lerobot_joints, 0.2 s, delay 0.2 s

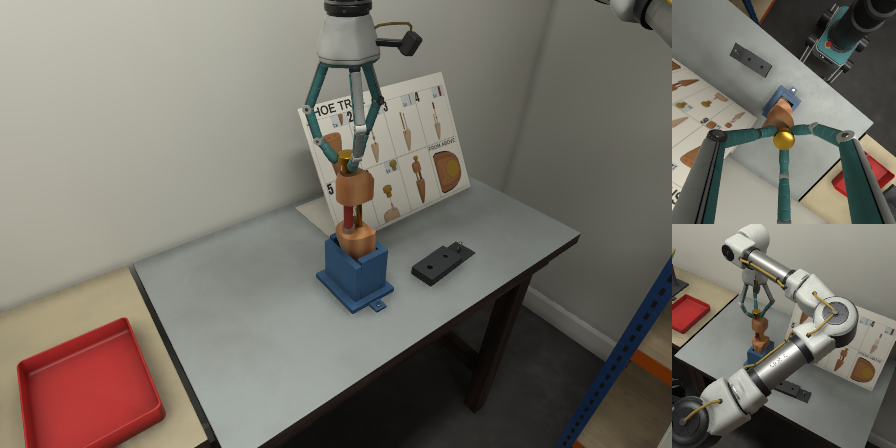R joints 120 35 -94 111 112 -94 -18, 540 -91 278, 0 -2 -100, -5 100 -2, 26, tips 0 -19 199, 17 9 199, -18 11 199. Torso joints 276. Base. Camera 112 298 577, 61 -52 -59, -65 -76 -1
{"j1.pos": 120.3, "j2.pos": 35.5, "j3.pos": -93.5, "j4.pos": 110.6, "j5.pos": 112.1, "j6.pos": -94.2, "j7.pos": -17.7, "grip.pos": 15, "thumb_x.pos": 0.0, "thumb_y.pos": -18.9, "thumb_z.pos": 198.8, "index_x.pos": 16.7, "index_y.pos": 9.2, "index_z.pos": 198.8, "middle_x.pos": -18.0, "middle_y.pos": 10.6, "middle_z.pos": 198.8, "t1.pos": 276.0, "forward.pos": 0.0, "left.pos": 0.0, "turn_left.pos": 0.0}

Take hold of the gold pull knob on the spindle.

{"j1.pos": 125.8, "j2.pos": 34.4, "j3.pos": -100.5, "j4.pos": 110.3, "j5.pos": 115.1, "j6.pos": -89.5, "j7.pos": 41.3, "grip.pos": 7, "thumb_x.pos": 0.0, "thumb_y.pos": -8.0, "thumb_z.pos": 195.6, "index_x.pos": 0.4, "index_y.pos": 3.2, "index_z.pos": 193.8, "middle_x.pos": -5.2, "middle_y.pos": 1.4, "middle_z.pos": 193.8, "t1.pos": 277.2, "forward.pos": 0.0, "left.pos": 0.1, "turn_left.pos": 0.0}
